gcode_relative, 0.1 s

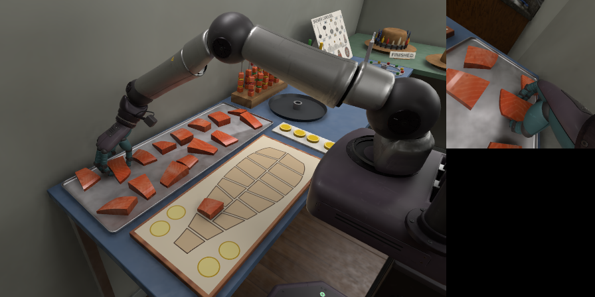R 685 249 20, 1 0 -100, 18 98 0, 45, tips 15 15 124, 23 74 126, 6 76 126, -10 40 63, -21 39 56. Base. Camera 21 580 571, 51 -64 -57, -77 -63 2

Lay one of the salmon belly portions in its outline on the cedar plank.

G91 G1 X0.1 Y0.0 Z5.0 A0.0 B0.0 C0.0 S30.3
M100 (ring) 0.1 0.9 -0.9
